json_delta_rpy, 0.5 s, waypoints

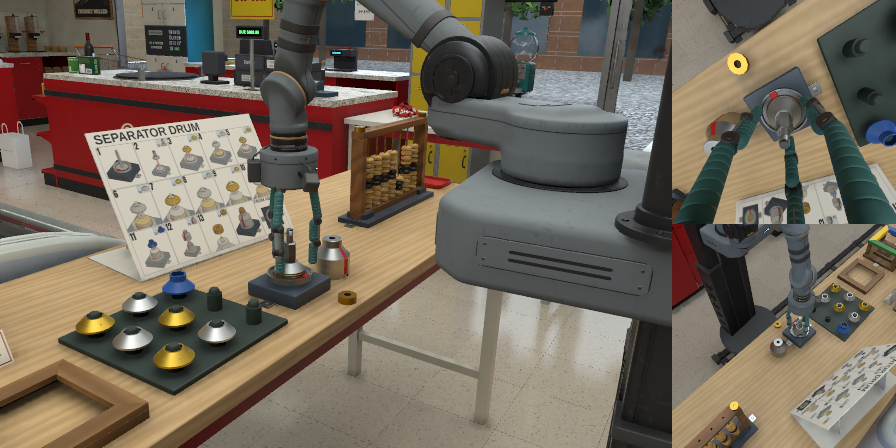R 512 -114 869, -1 0 -100, -14 99 0, 67. Base. Camera -34 749 1263, 44 -84 -31, -88 -47 2

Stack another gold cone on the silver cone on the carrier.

{"arm": {"position": {"x": 10.9, "y": 34.9, "z": 73.0}, "rotation": {"roll": 0.4, "pitch": 0.1, "yaw": 3.7}, "grip": 0.54}, "base": {"forward": 0.0, "left": -0.2, "turn_left": 0.0}}
